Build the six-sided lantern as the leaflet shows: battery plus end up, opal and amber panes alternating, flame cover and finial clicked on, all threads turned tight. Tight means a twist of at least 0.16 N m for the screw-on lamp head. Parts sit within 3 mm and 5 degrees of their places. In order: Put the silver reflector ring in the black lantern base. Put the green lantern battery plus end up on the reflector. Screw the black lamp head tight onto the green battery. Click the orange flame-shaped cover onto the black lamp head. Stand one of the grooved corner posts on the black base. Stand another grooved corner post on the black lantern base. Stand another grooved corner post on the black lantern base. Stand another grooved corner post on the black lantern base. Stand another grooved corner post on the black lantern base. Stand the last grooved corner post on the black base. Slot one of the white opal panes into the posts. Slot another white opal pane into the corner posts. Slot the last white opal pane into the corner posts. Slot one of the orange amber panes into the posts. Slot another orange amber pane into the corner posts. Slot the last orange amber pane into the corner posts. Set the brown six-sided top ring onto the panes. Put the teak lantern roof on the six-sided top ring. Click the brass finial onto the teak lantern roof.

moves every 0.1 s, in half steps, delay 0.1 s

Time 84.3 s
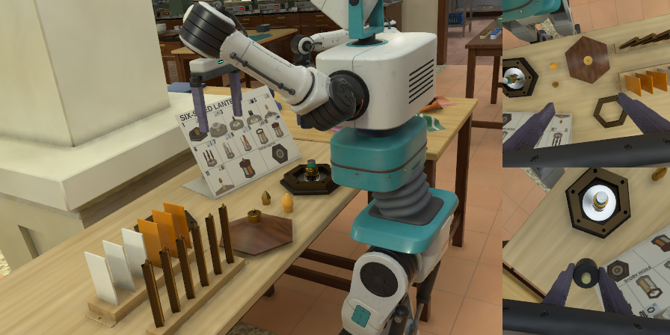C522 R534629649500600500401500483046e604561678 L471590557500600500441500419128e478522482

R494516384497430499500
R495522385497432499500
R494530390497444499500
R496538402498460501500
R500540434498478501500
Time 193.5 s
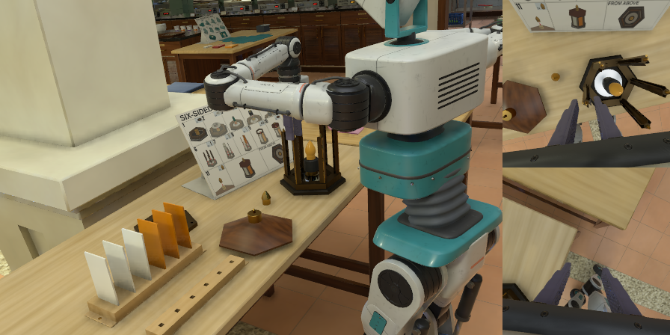C522 R615632650500600500595500468061e688570635 L519616599499600501563500578032e476562539

L457444456499484498500e480460448
L438462434499468498500e470464417
L424476419500454500500e466478395
L421490411498442501500
L421498413497434499500
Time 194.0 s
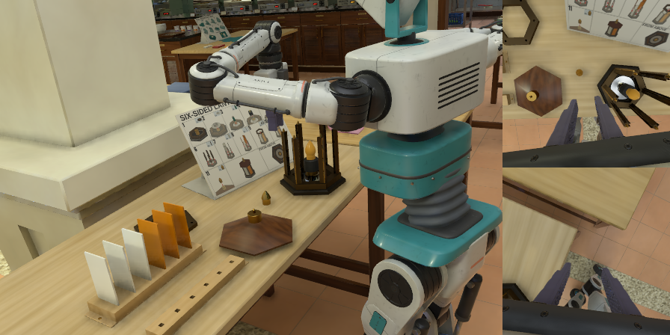C522 R615632650500600500595500468061e688570635 L504606584499600501539499592035e470555521

L422504415497430499500
L422510415498428501500
L422514415498430501500
L422516415500430500500
L421518418500430500500e517514401
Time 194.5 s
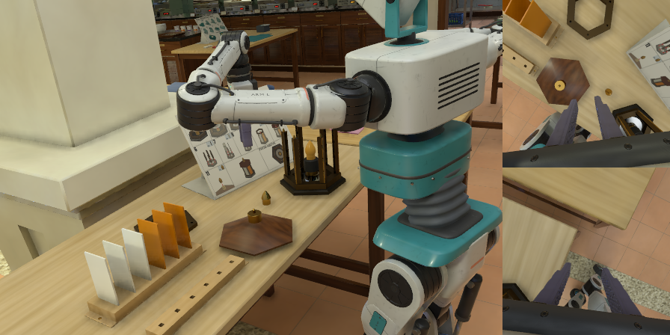C522 R615632650500600500595500468061e688570635 L481609558500600501467499595035e468561486

L423520417497432499500
L423520417497432499500
L422520415498430501500
L422516415498430501500
L425512416498430501500
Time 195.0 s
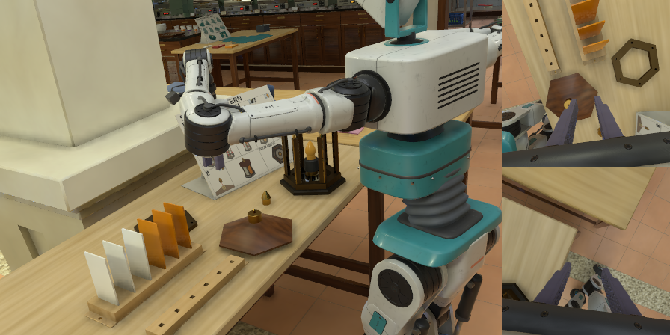C522 R615632650500600500595500468061e688570635 L460614535501600501416500554035e475566464

L425508416498430501500
L424506414498432501500
L421504413498432501500
L421502413499430503500
L424502414499430503500
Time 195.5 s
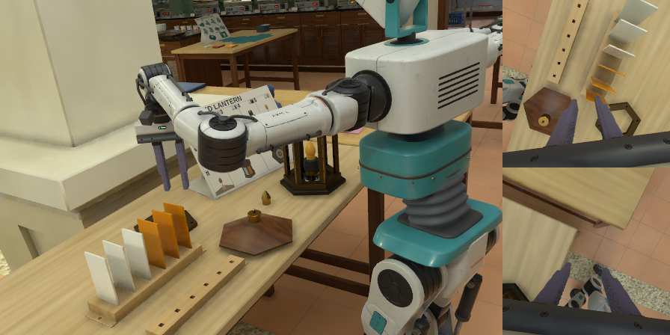C522 R615632650500600500595500468061e688570635 L441615514501600500400501498035e480568455

L424502414498432501500
L422502415498432501500
L422502415498432501500
L422506415499434503500
L422512415499442503500
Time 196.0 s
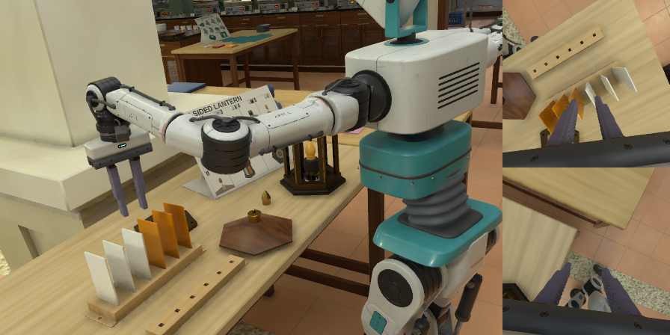C522 R615632650500600500595500468061e688570635 L418616488501600500427501432035e481568454

L424520419499456503500
L434530430499472503500
L455536455497486504500
L476536478
L488522494
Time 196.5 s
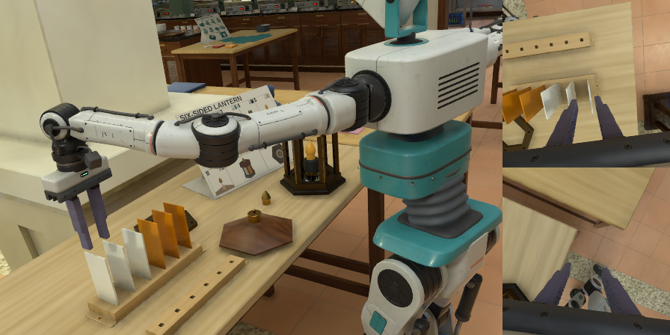C522 R615632650500600500595500468061e688570635 L404624472501600500446501416035e477568460

L496508500
L499500503500500500500
hold
hold
hold
hold
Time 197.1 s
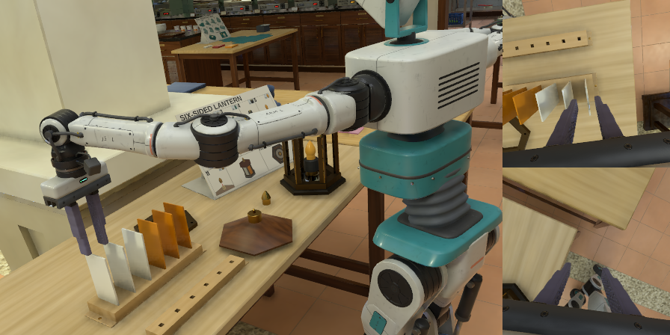C522 R615632650500600500595500468061e688570635 L404625472501600500445500416035e477568460

L496518502
L495536504501502502500
L497548504
L500552500
L499544498
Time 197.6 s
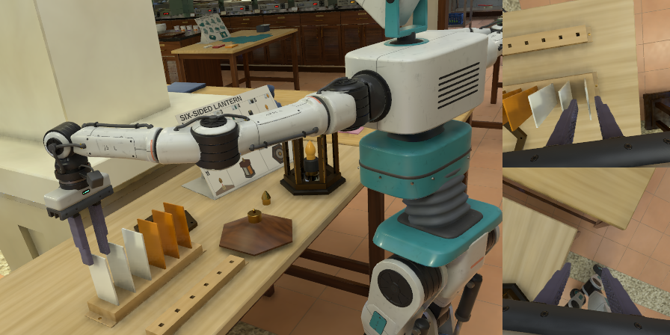C522 R615632650500600500595500468061e688570635 L403633472500600500445500417035e477569460

L499530498
L500516500
hold
hold
L500498500500500500466
hold
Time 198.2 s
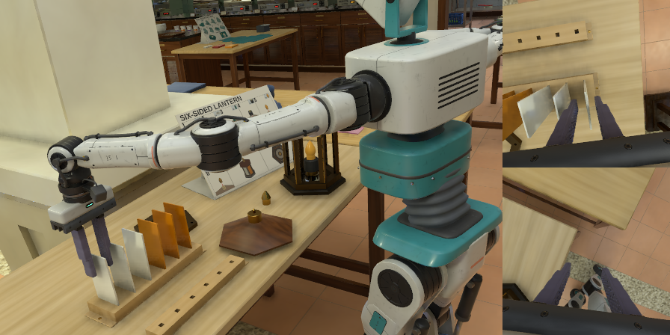C522 R615632650500600500595500468061e688570635 L403639472500600500445500417035e477570460

L500500500
hold
hold
hold
hold
hold
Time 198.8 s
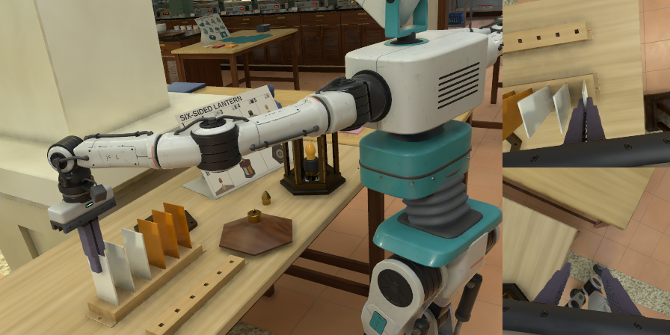C522 R615632650500600500595500468061e688570635 L403639472500600500445500417003e477570460

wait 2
L500478500
L500456500
L506440495
L517434490
L546436476
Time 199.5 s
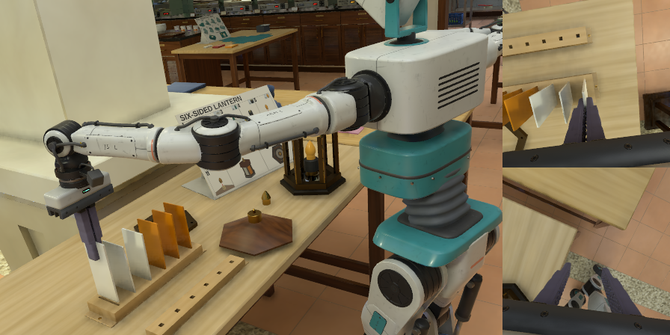C522 R615632650500600500595500468061e688570635 L405627471499600500445500417003e478569458

L579446467500498500500
L602460478500496500500
L612472503501496497500
L612486540500494496500e558508449
L604494570503492496500e540510468
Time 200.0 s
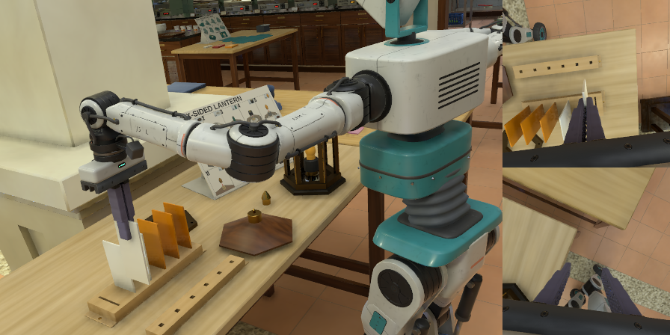C522 R615632650500600500595500468061e688570635 L427617468498600499447498415003e494568441

L593500593503492496500e516506486
L581500606502492495500e495500503
L573502614500492496500e476498516
L569502618501492497500e464498526
L565500620504494498500e454500537
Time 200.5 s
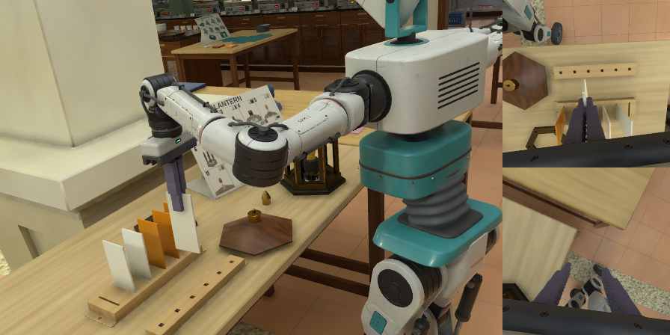C522 R615632650500600500595500468061e688570635 L450617494499600499454498411003e497570438

L563496620503494496500
L562494621501492497500
L562492621502492499500
L561486619504492498500
L562480617501492497500
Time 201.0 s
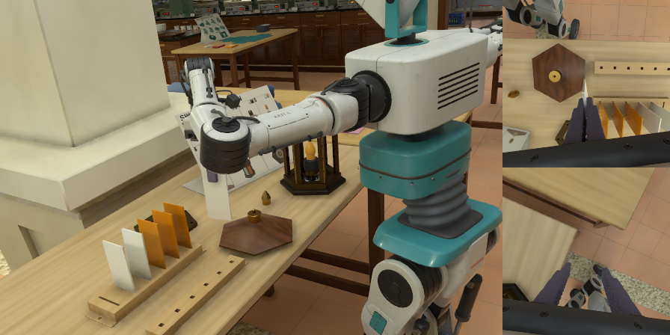C522 R615632650500600500595500468061e688570635 L468615529499600500461499408003e478568458

L564472616501492497500e444480615
L564464613502492499500
L566454606502492499500
L567448601502492499500e479460616
L568442596502492499500e495438606
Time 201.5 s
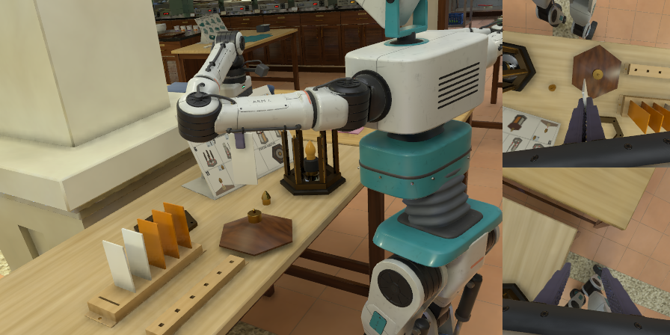C522 R615632650501600500595499468061e688570635 L486604559499600499469499405003e467560491

L569440594502494499500e510422601
L569440594502492499500e524416597
L569444596502492499500e533428599
L573452598502492499500e541446605
L574462600502492499500
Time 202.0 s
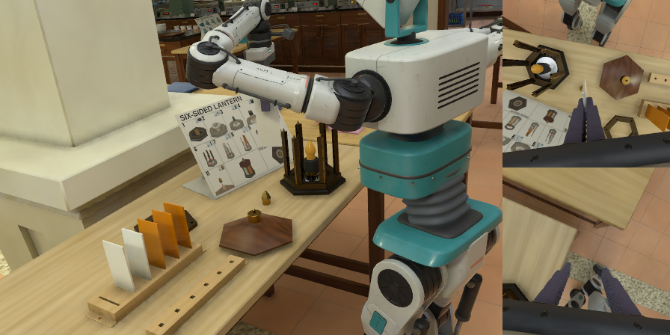C522 R615632650501600500595499468061e688570635 L505588585500600499476499403003e474541520

L572474605503492501500
L571484608503494501500
L570496611502494499500
L566506612504494498500e579494593
L562518608504496500500
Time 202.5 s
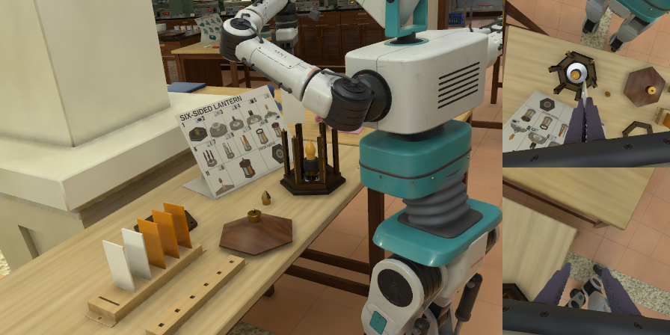C522 R615632650501600500595499468061e688570635 L525585614500600499483499402003e494536549

L556522600503498501500
L540520576
L524516551
L510510526
L502504510
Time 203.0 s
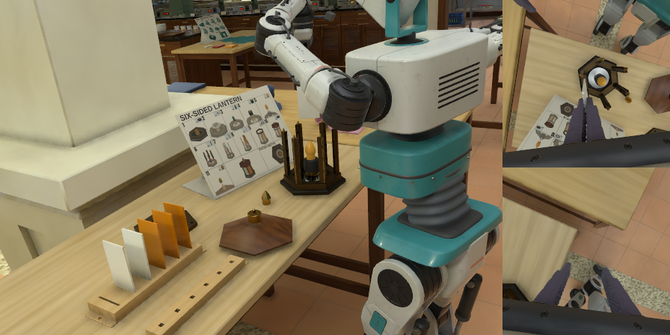C522 R615632650500600500595500468061e688570635 L535589632500600499484499401003e510539563

hold
L501500502
hold
hold
L499502498
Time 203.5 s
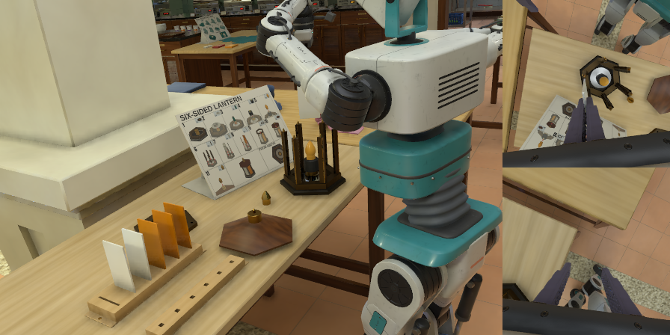C522 R615632650500600500595500468061e688570635 L535589632500600500483500401003e511539564

L499506498
L500508500
L500510500
L500512500
L499512498
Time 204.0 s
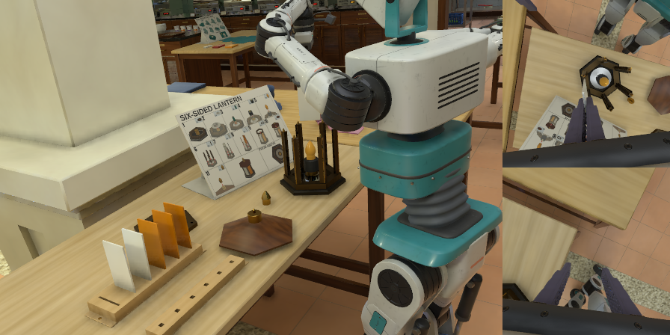C522 R615632650500600500595500468061e688570635 L535592632500600500484500401003e510540564

L500510500
L500508500
L500510500500498500500
L500510500
L500510500
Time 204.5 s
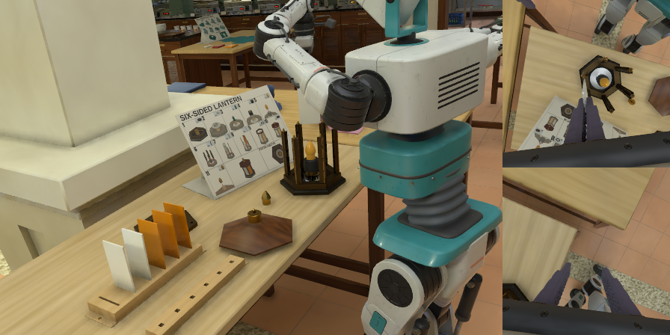C522 R615632650500600500595500468061e688570635 L535594632500600500484500401003e509541564

L500508500
hold
hold
hold
L500520500e494502496
L500544500
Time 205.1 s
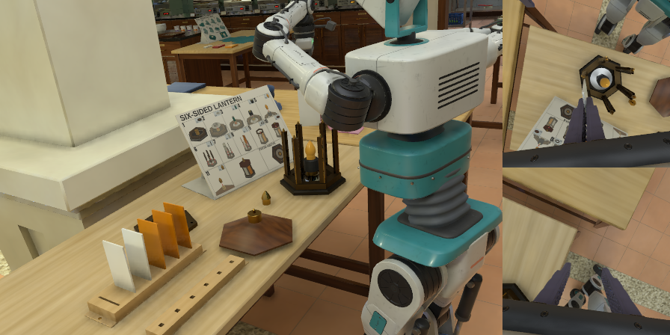C522 R615632650500600500595500468061e688570635 L535596632500600500484500401003e508542564

L498570501
L498586501
L500594500
L502592499e486540502
L502580499e488534499
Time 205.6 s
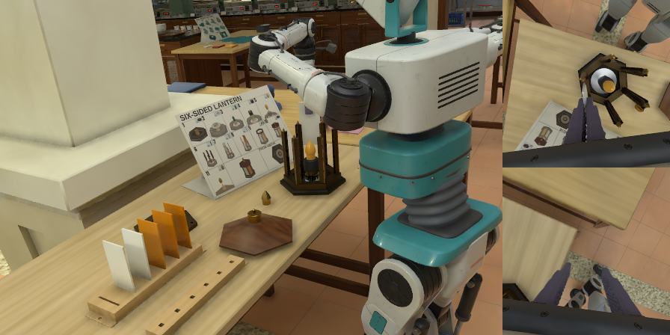C522 R615632650500600500595500468061e688570635 L535618632500600500484500401003e503553564

L500562500e494528501
L500544500
L502530499
L500514500
hold
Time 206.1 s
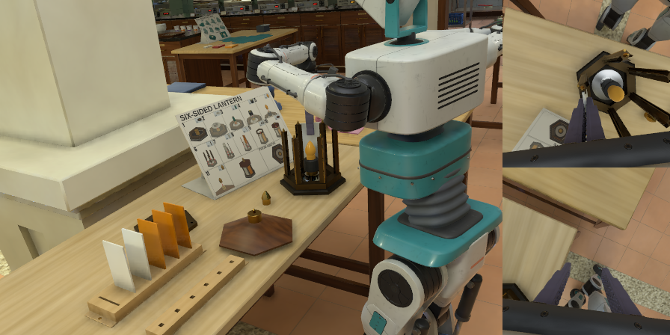C522 R615632650500600500595500468061e688570635 L535631632500600500484500401003e502558565

hold
hold
L500500500500500500515
hold
hold
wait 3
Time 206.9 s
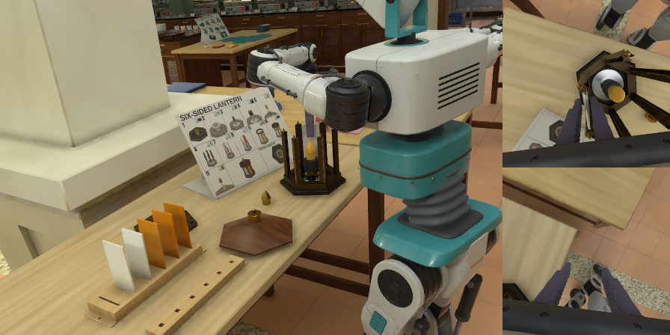C522 R615632650500600500595500468061e688570635 L535631632500600500484500401018e502558565

hold
hold
hold
L500480500
L500456500
L498434496
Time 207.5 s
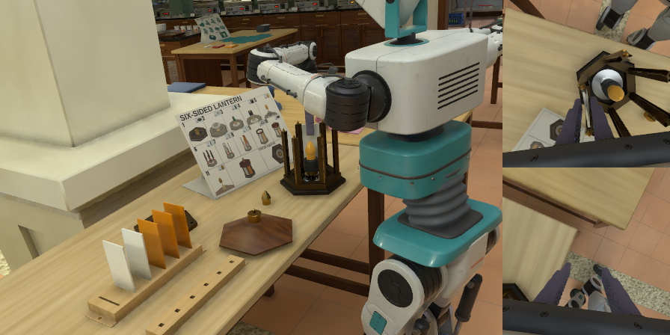C522 R615632650500600500595500468061e688570635 L535627632500600500484500401018e503556565

L494426492500500500516
L476432474500502500500e476462472
L457444447e451462452
L437460423500504500500e429472429
L426474409500506500500e420484414
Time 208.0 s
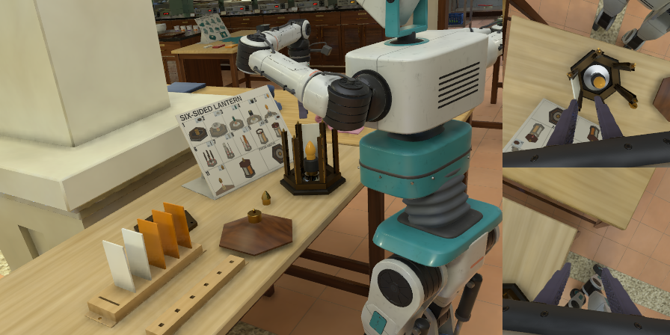C522 R615632650500600500595500468061e688570635 L526610622499600501482501402034e493547554

L420486401499506498500e420496405
L417494400497508499500e428502399
L417500400497510499500e438508397
L417504400498510501500
L417506400498508501500
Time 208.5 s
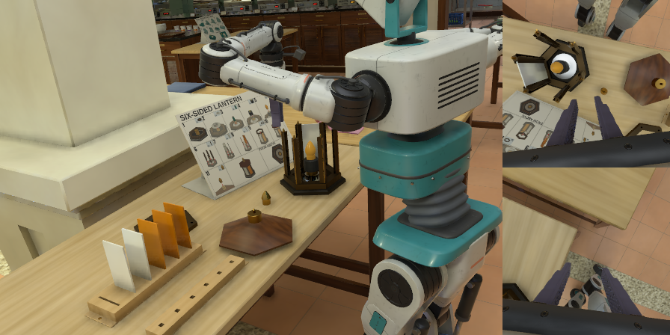C522 R615632650500600500595500468061e688570635 L507608598500600501476501403034e476547532

L417508400496508500500
L417512400496510500500
L417514400498510501500e486524385
L416514401498508501500e495524387
L417512400497508499500e504526392
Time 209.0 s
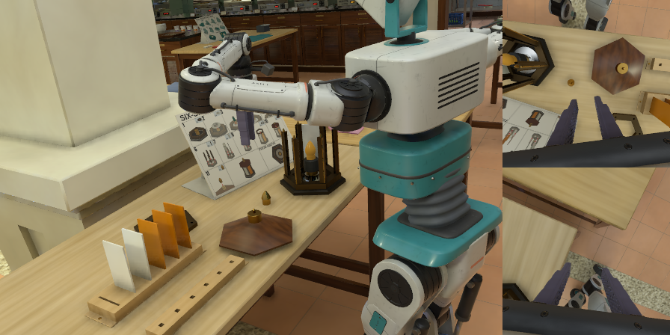C522 R615632650500600500595500468061e688570635 L482611568500600501467501406034e468555494

L417512400497508499500
L418512401498508501500
L418510401498510501500
L416508401498510501500
L416506401498508501500
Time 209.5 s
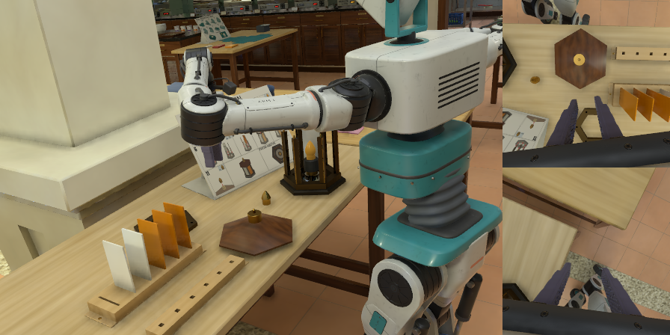C522 R615632650500600500595500468061e688570635 L459614541501600501459501409034e473563468

L417506400498508501500
L416504402499508503500
L416504402499508503500
L416502402498510501500
L416502402498510501500
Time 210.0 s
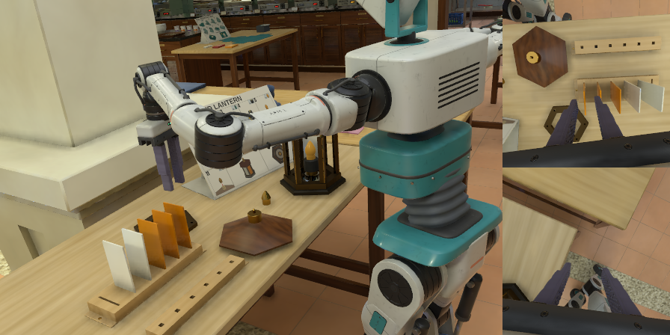C522 R615632650500600500595500468061e688570635 L437615514501600501451501413034e480568456

L415506403497508504500
L415512403497506504500
L418520406498506501500
L424532414498506501500
L442548437
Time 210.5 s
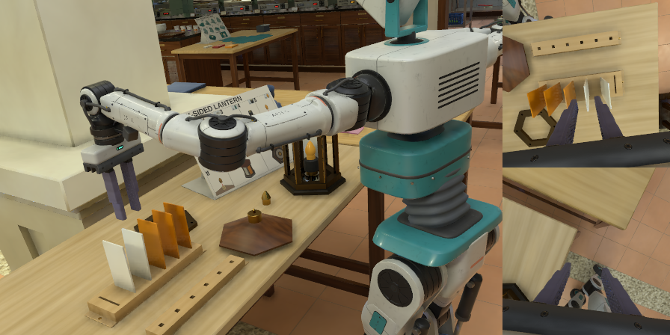C522 R615632650500600500595500468061e688570635 L415620488502600501445502416034e480568456

L462560461
L479568483
L492572497
L498558501
L501538502
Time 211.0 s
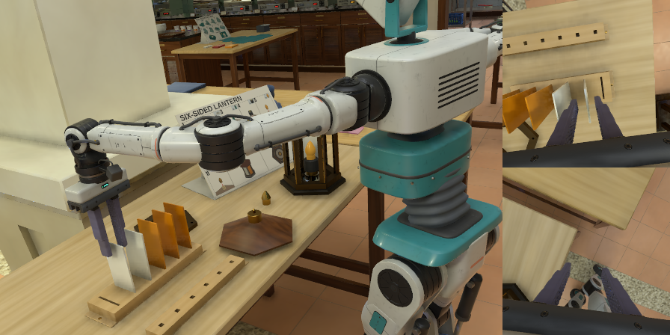C522 R615632650500600500595500468061e688570635 L410637482501600500445500416034e479569456

L501518502501500502500
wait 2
L498500501
hold
L500500500500500500466
hold
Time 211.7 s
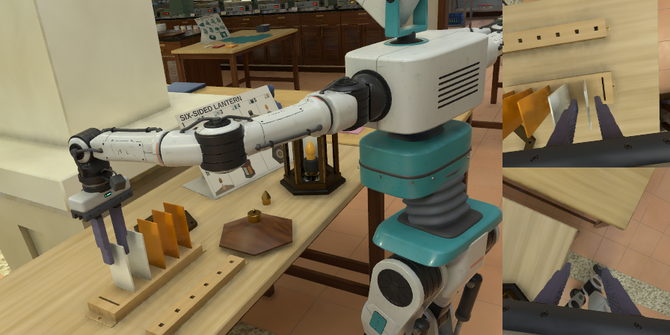C522 R615632650500600500595500468061e688570635 L410639483500600500445500416034e480570456

L500500500
hold
hold
hold
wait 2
L500478500
